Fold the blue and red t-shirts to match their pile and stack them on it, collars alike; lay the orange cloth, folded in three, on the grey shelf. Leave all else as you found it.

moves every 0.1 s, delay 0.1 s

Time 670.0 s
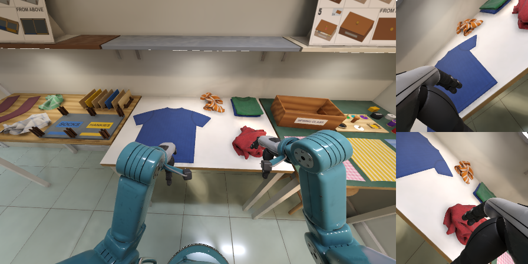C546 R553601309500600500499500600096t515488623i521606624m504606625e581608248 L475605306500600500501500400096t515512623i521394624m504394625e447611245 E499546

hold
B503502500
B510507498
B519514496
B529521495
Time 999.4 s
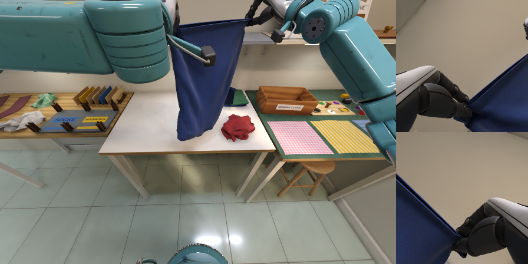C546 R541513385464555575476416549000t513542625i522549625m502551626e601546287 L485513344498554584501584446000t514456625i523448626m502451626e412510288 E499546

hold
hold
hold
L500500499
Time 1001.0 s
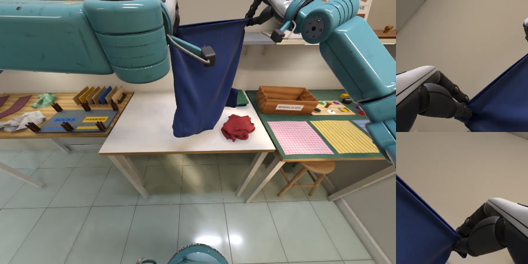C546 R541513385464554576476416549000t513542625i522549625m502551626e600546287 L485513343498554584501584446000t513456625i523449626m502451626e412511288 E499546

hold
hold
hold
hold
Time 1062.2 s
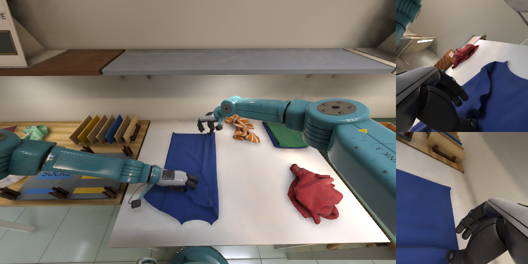C546 R510622365500600500423500564031t515524624i521570626m504570625e572549299 L488630297538593504408538492035t515478625i521429625m504428625e392552282 E499546

L493485500
L494486500
hold
hold
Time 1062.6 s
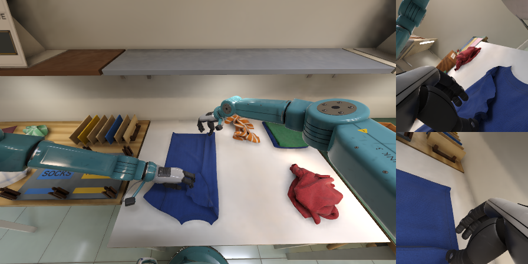C546 R510622365500600500423500564031t515524624i521570626m504570625e572549299 L486625297538593504408538492035t515478625i521429625m504428625e390546282 E499546

hold
hold
R504496490t500497500i500502500m500503500 L494496504499498502500
R508491479500499500500 L487491510499496505500
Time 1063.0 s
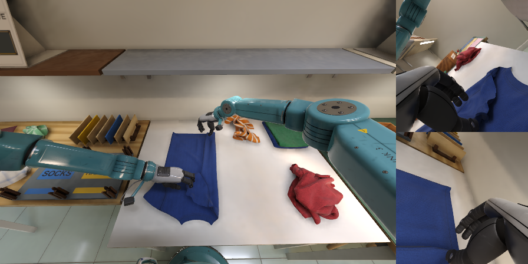C546 R510621363500600500423500564032t515523624i521570626m504570625e574548298 L485624297537593504407537491035t515478625i521429625m504428625e390545281 E499546

R511487468500498500500t500498500 L481486516499495507500
R511486460500497500500 L478484521499495508500
R509487455499496500500e529473490 L478486525499495508500
R506489453499495500500e525477489 L479489528498495508500
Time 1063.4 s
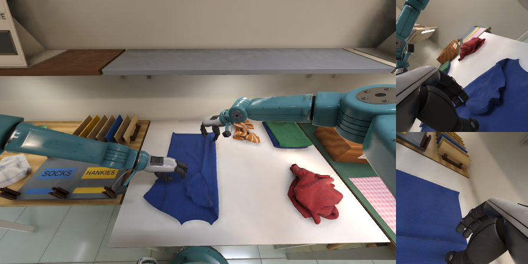C546 R514615347500600501420500561036t515521624i521572626m504573625e587537295 L476619306526596505405526483035t515478625i521429625m504428625e392530282 E499546

R502494452499494500500e521485490 L482493530498495507500e514476504
R498498452499493500500e509494495 L486496532499496507500e509490504
R492500453499492500500e512499494 L489500532499496506500e509496506
R487500454499492500500e507504497 L490499532499497505500e513497506
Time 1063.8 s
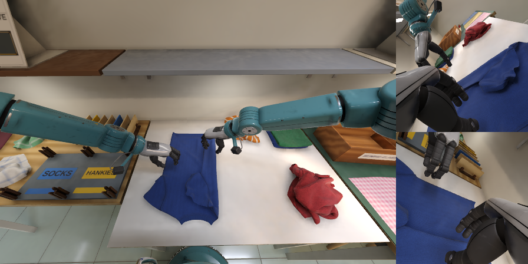C546 R513614327500600500415500552036t515521624i521572626m504573625e595533291 L469617319516599504404517477035t515478625i521429625m504428625e397523285 E499546

R483501455499492500500e501507500 L492500532499497504500e513498508
R478501457500492500500e494507504 L492500533499497504500e516500508
R473501460500491500500e486508507 L493500533499498504500e515502511
R468501464499490500500 L494500534499498504500e519503511
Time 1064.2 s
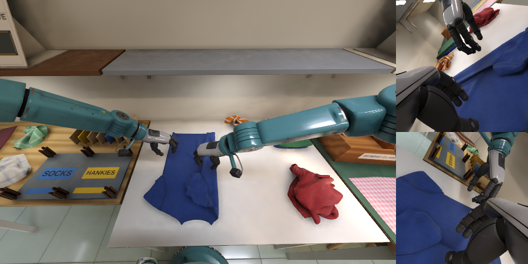C546 R504614308500600501409500542036t515521624i521572626m504573625e593537292 L465617333510599503404511473035t515478625i521429625m504428625e403523289 E499546

R463501471499490500500 L497501535499499504500e519508511
R458503479500491500500 L499502536499500504500e518515511
R455505485500492500500 L501506533499500504500e518520511
R454506488500493500500 L503509530500500503500e518522509
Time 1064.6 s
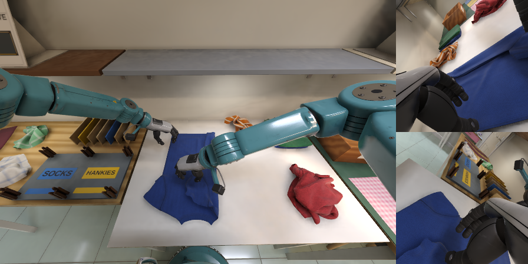C546 R487615298500600500404500529036t515521624i521572626m504573625e577540298 L464618348504600500404504473035t515478625i521429625m504428625e411529294 E499546

R454507490500494501500 L505510526500500503500e519525509
R454508492500494501500 L507512523500500503500e521526508
R454509493500495500500 L509514521500500502500e523528507
R455509495500496500500 L510513519500501502500e525528504
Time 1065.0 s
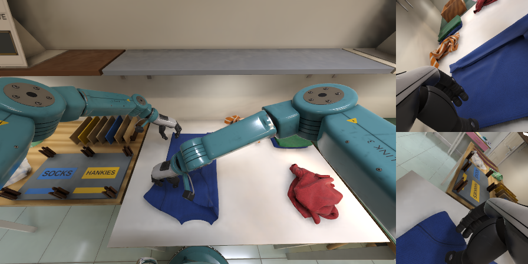C546 R467619295501600500402501520036t515521624i521572626m504573625e557543300 L467623358501600500404501473035t515478625i521429625m504428625e421541297 E499546

R463507496500497501500e468515496 L508510513e520523503
R475505498501498501500e482519496 L505507508e514516501
R488502500e493513497 L503504505
hold
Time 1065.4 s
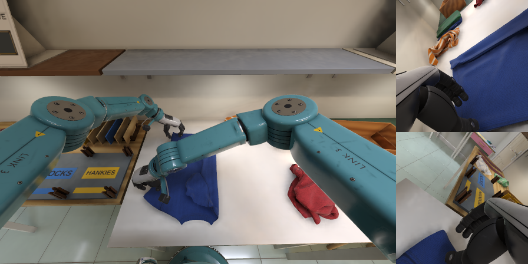C546 R455621294500600500401500517036t515521624i521572626m504573625e547549299 L470627362499600499403499474035t515478625i521429625m504428625e428549298 E499546

R500500500
hold
R500501500
R501504499500500501500 L498502500
R502508498500500502500e506514499 L496504500500500501500
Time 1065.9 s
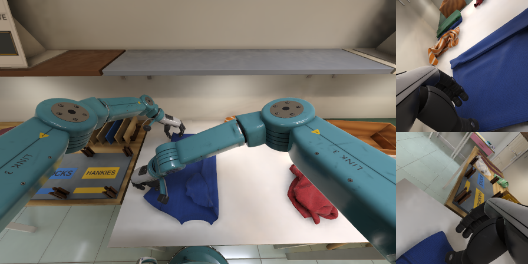C546 R455622294500600500402500517036t515521624i521572626m504573625e547550299 L470627363499600500403499474035t515478625i521429625m504428625e428549298 E499546

R502512498500500503500e510523498 L495507500
R502514498500500503500e509523497 L496509500e499511499
R502515498501500503500 L496510500500500501500e500513498
R502516499501500502500 L495510500
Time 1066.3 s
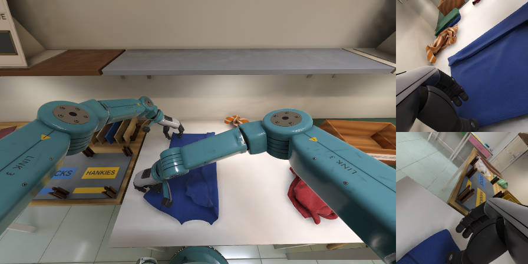C546 R455627293496600500402496517036t515521624i521572626m504573625e550558297 L468630363498600500403498474035t515478625i521429625m504428625e428553297 E499546

R501517499 L498511499
R500516500500500501500 L499512500
R500512500 L499510500
R501508500 L500507500
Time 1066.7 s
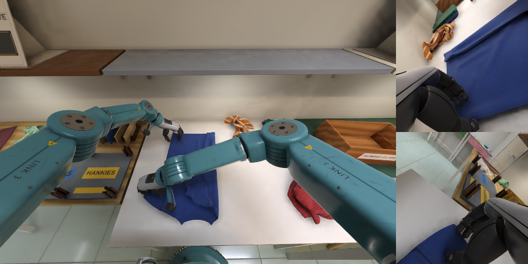C546 R456634293494600501402494517036t515521624i521572626m504573625e551564296 L467635363498600500404498474035t515478625i521429625m504428625e430557297 E499546

R500505500
R500502500 L500502500
hold
hold
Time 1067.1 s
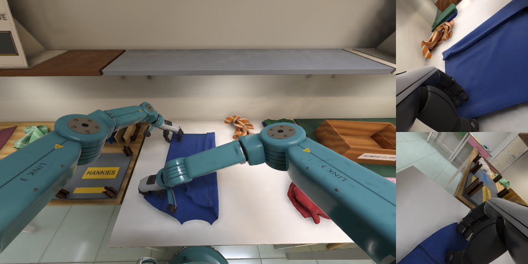C546 R456635293494600501402494517036t515521624i521572626m504573625e551564296 L467635363498600500404498474034t515478625i521429625m504429625e431558297 E499546

R501501500t500503500i500496500m500497500 L501502500t500496499i500501500m500503500
R502501499t500505500i500494500m500495500 L502501501t500493499i500504500m500505500
R503501499t500505500m500495500 L503501501
R503501500t500505500i500494500m500495500 L504502501t500496500i500504500m500505500
R503501500t500504500i500494500m500495500 L503501501t500497500i500504500m500505500
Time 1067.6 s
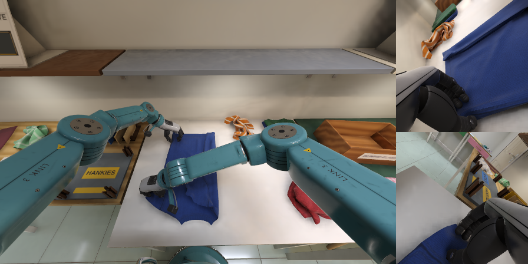C546 R457635293494600501402494517026t515526624i521567626m504568625e552564296 L468636363498600500404498474023t515472624i521434625m504434625e433559297 E499546

R503501500t500504500i500494500m500495500 L503501501m500504500
R503501500t500504500i500493500m500495500 L503501501t500497500i500503500m500504500
R503501500t500504500i500493500m500494500 L503501501t500497500i500503500m500504500
R504501500t500504500i500493500m500494500 L503501501t500497501i500502501m500504501
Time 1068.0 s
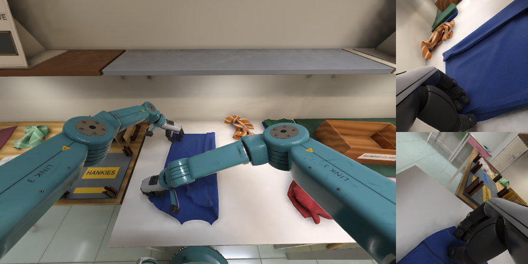C546 R458635292494600501402494517015t515530624i521560626m504562626e553564296 L469636364498600500404498474015t516469624i521439625m504439625e435560296 E499546

R504501500t500504500i500492499m500494500 L503501501t500496500i500502501m500504500
R503501500t500505500i500492499m500494500 L503501500t499496500i500503501m500504500
R502501500t500505500i500492499m500494500 L502501500t499494499i500504500m500505500
Rt500506500i500493499m500494500 Lt500495500i500504500
